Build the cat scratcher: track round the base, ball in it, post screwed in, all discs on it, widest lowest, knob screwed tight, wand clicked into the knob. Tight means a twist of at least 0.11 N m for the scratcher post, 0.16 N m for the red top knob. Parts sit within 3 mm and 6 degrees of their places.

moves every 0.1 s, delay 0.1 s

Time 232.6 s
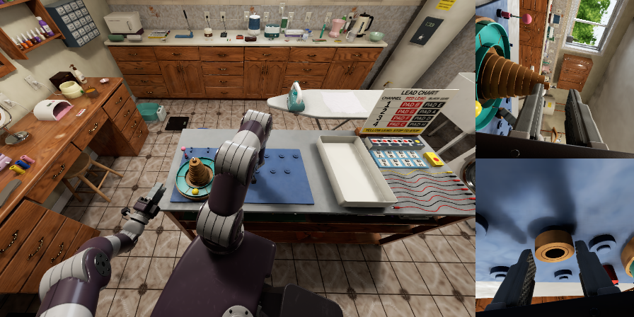C553 R505706393475585546412500452050e514590349 L415665341529500596500400500028e418607254 E431552

hold
R500498499501500500497
hold
R500499499500500500497
R500499499500500500497
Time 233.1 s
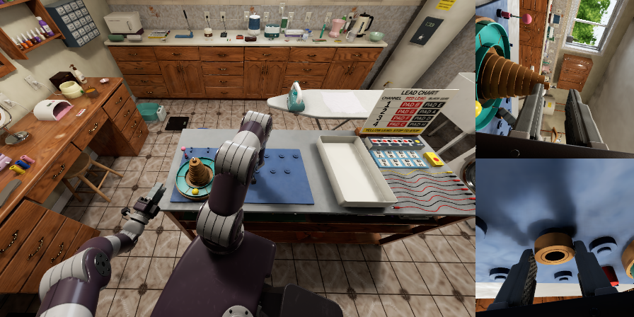C553 R505706393475584547412500452045e514590349 L415665341529500596500400500028e418607254 E431552

R500499499500500500497
hold
R501499499500500500497
hold
R500499499
hold
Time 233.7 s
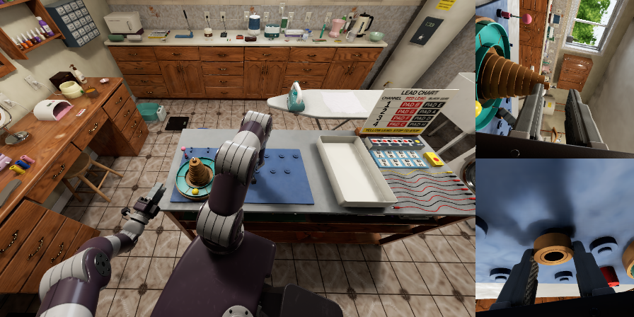C553 R505706393475585547412500452043e514590349 L415665341529500596500400500028e418607254 E431552

R500499499500500500497
R500497499
R500489498
R499479498
R495469497500498500500
R489461496500497500500
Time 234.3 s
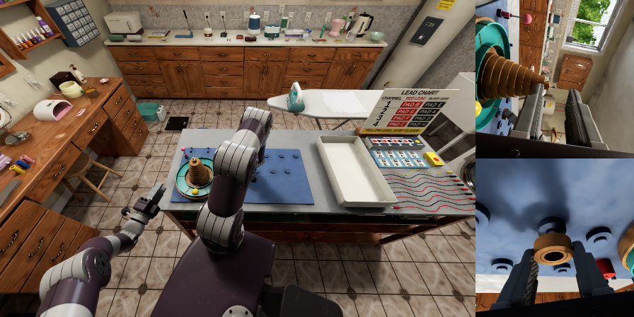C553 R504698392474585547413500452043e512582347 L415665341529500596500400500028e418607254 E431552

R478457494500496500500
R467455491500495500500
R461454490500494501500
R458454489500493501500
R457456488499492501500
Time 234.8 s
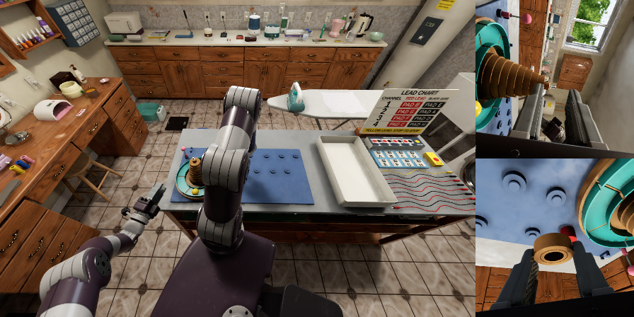C553 R488674389471585545417501444043e500560337 L415665341529500596500400500028e418607254 E431552

R456457488499492501500
R452463487500493501500
R447471486500493501500
R444482486500493501500
R445492486499494501500
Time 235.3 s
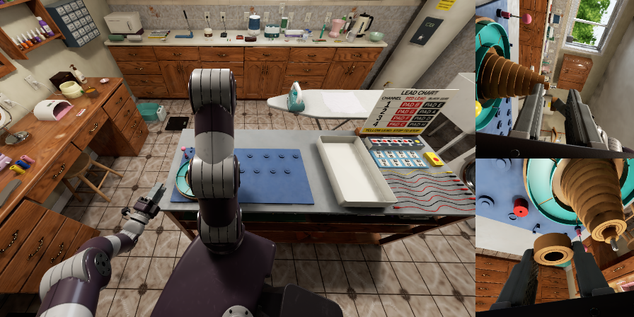C553 R461657383466585541425501434043e484547325 L415665341529500596500400500028e418607254 E431552

R452499488499496501500
R462503490500497501500
R477510493
R491515496
R498511498
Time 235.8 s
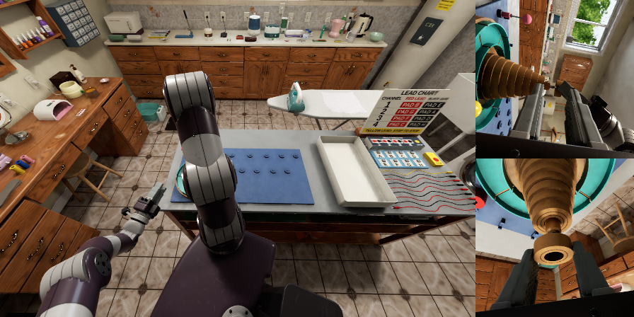C553 R444661379463585539427500431043e476550325 L415665341529500596500400500028e418607254 E431552

hold
hold
hold
hold
R501500498
R502500497
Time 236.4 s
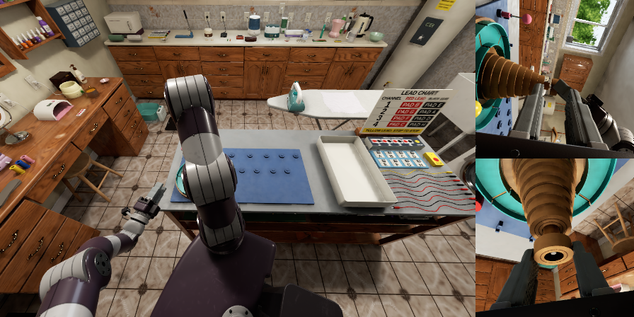C553 R444662379463585538428500431043e475551326 L415665341529500596500400500028e418607254 E431552

R501501497
R501503498
R500504499
R500504499
R501505498
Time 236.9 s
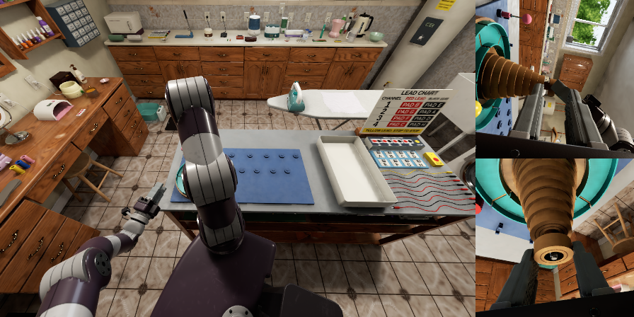C553 R444664378463585538428500431043e475553327 L415665341529500596500400500028e418607254 E431552

R501505499
R501504499
R501502498
hold
hold
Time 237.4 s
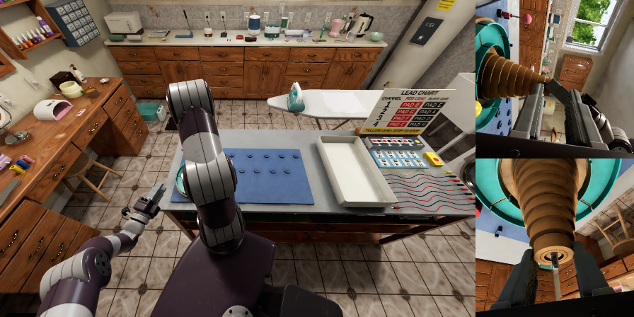C553 R444666378463585538428500431043e475554327 L415665341529500596500400500028e418607254 E431552

R500499499
hold
R501499498500500500513
R501499498
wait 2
R500491499
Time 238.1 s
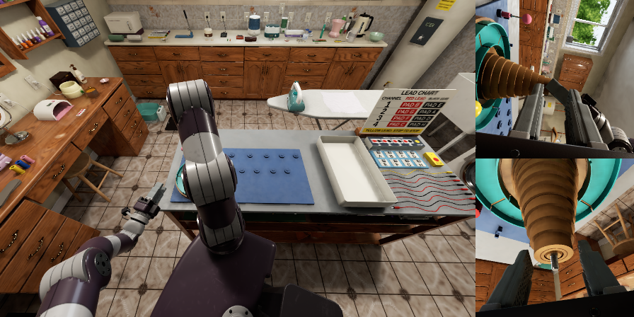C553 R444667378463585538428500431056e475554328 L415665341529500596500400500028e418607254 E431552

R501477499
R504471504504499498500
R509475513511498496500
R513485521514497494497
R517494526515497492500
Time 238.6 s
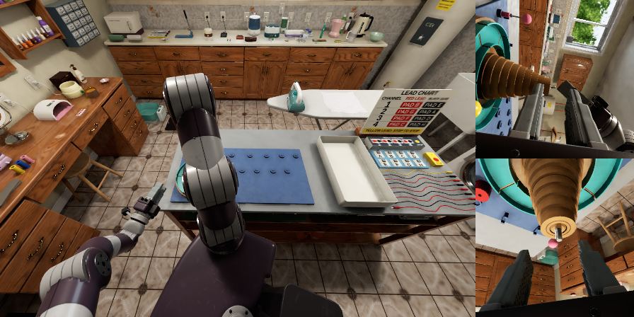C553 R447656383465582546429510430055e478550321 L415665341529500596500400500028e418607254 E431552

R520499530515499490497
R522501531514499488500
R522501530513499487500
R522503528511498486500
R521507525506493482500
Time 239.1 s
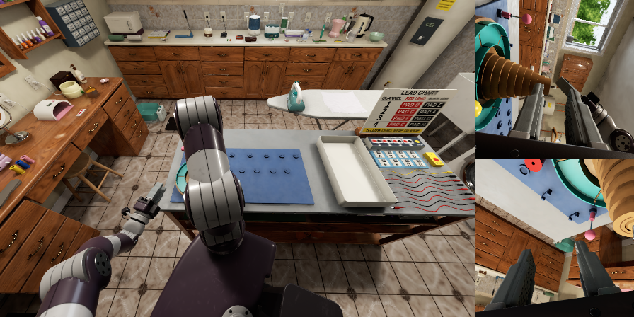C553 R457657399479574564437540433050e480562317 L415665341529500596500400500028e418607254 E431552

R520512522498484477500
R518518519493476474500
R516524516490472474500
R513528511489470476500
R510529507489468479500
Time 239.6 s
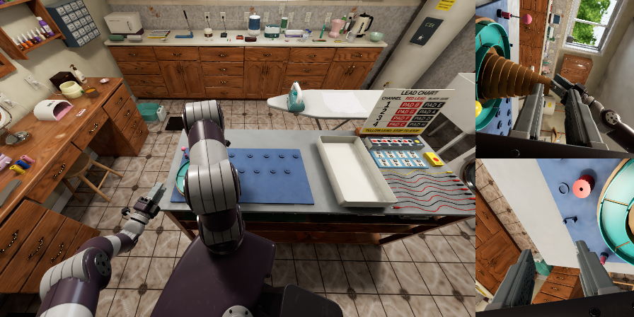C553 R465667409491585551488550414050e479567334 L415665341529500596500400500028e418607254 E431552

R509529503489467481500
R507531501489466483500
R505531501489465485500
R505531501488464487500
R505530501488465489500
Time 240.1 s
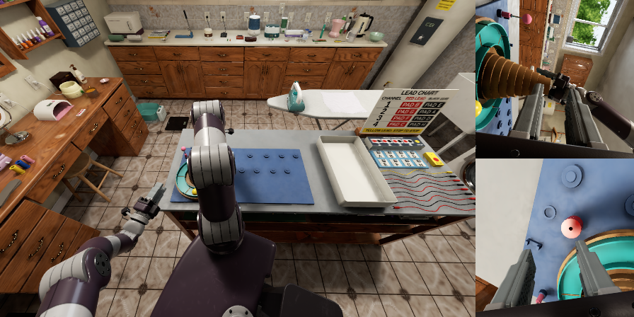C553 R468684412495596526556524421050e479581348 L415665341529500596500400500028e418607254 E431552

R505529501488465491500
R505527501488466493500
R504525501489468496500
R503518500492477498500
R502508499497489499500
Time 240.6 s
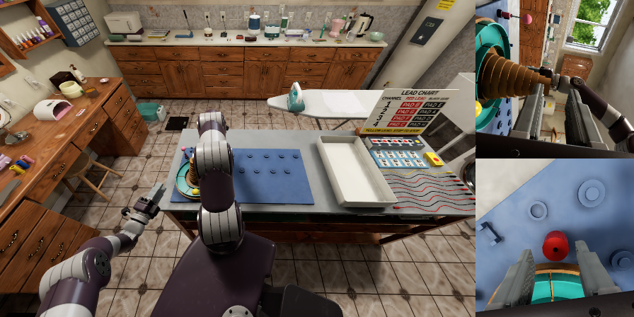C553 R471700412500600500595500470050e478599357 L415665340529500596500400500028e418607254 E431552

hold
R500498498
hold
Re500507499
hold
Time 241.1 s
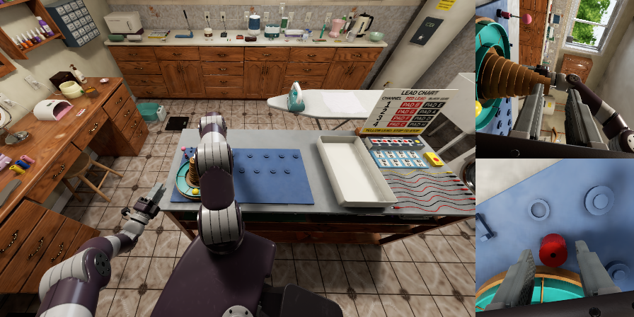C553 R471701413500600501596500472050e478600358 L415665341529500596500400500028e418607254 E431552

hold
hold
R499500497
R498502496
R497502496499500500497
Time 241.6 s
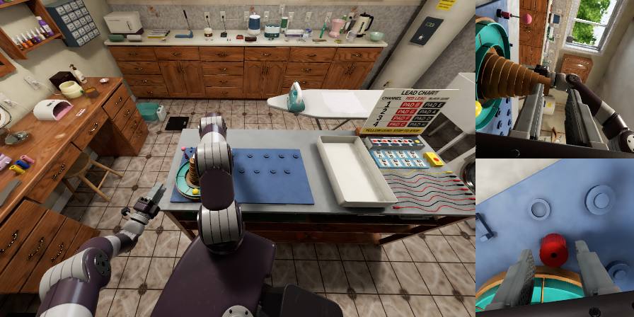C553 R470701412500600501596500472050e478601357 L415665341529500596500400500028e418607254 E431552

R498503497
R500504498500500500497
R501505499
R501504499
R501504499
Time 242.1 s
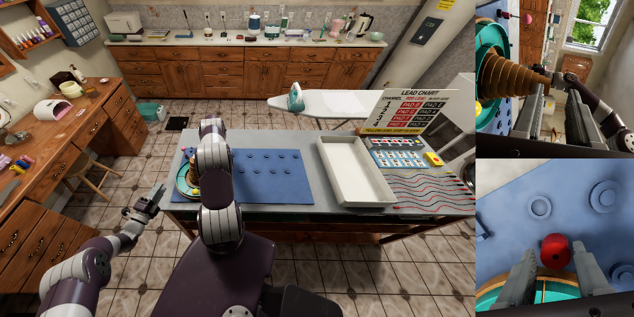C553 R470704412500600500596500472044e478603358 L415665341529500596500400500028e418607254 E431552

R500504499
R500504499
R501504498501500500497
R501504498
R501504499
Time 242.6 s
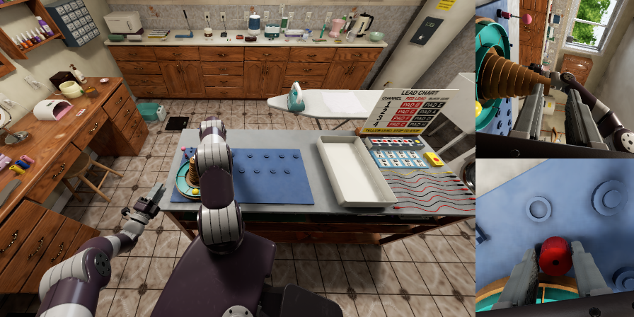C553 R470707412500600500596500472041e478605358 L415665341529500596500400500028e418607254 E431552

R500502499
hold
hold
R501498499500500501497
hold
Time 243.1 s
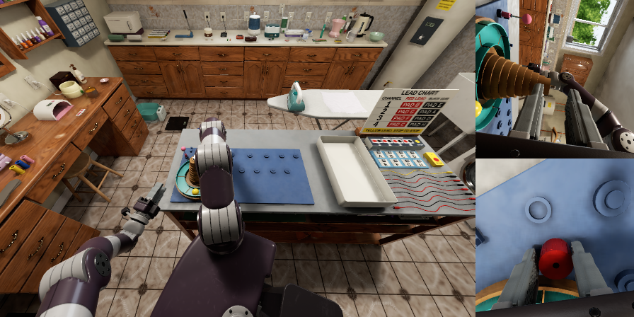C553 R470708412500600500596500472038e478606358 L415665341529500596500400500028e418607254 E431552

R501499499500500500497
R500499498
R500499498500500500497
hold
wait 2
R500485499
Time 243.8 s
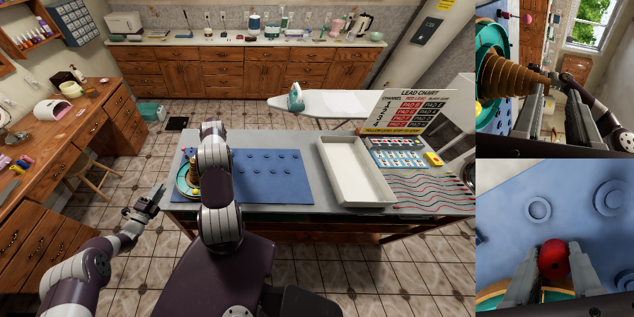C553 R470708412500600500596500472035e478606358 L415665341529500596500400500028e418607254 E431552

R500469498500499500500
R496456492500495500500
R492450485500492500500
R487444479500490500500
R483442473499487500500
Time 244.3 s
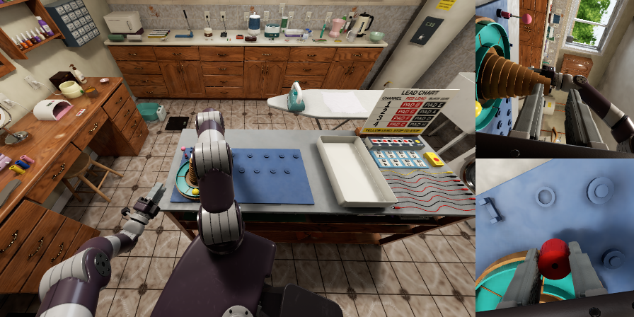C553 R467689408500600501598500480035e476585351 L415665341529500596500400500028e418607254 E431552

R481441469499486500500
R480442468499486500500
R478448465498486500500
R476457462498488500500
R476474462499490500500
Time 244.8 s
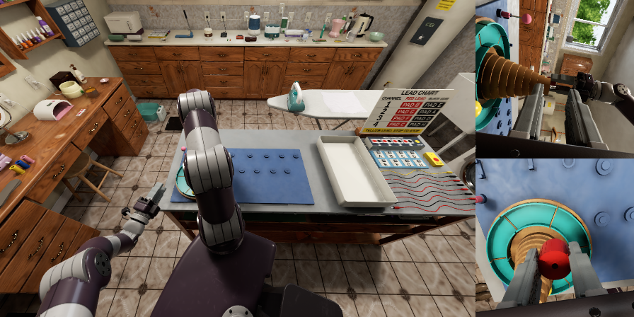C553 R456660392500600501600500505035e473562334 L415665341529500596500400500028e418607254 E431552

R477490463499493500500
R482499470
R488503479
R494502489499499500500
R498500495
